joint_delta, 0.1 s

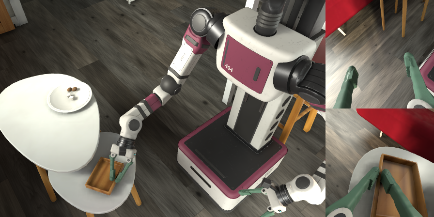R joints 22 8 60 -131 38 -52, 583 -110 438, 69 42 -60, 52 -85 0, 5. L joints -35 32 99 -90 35 -83, 283 270 428, 65 -43 -63, -58 -81 -5, 100. Torso joints 409. Camera 758 378 1392, -42 -51 -75, -78 63 1

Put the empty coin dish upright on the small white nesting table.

R502495468525477464495 L500500500500500499500
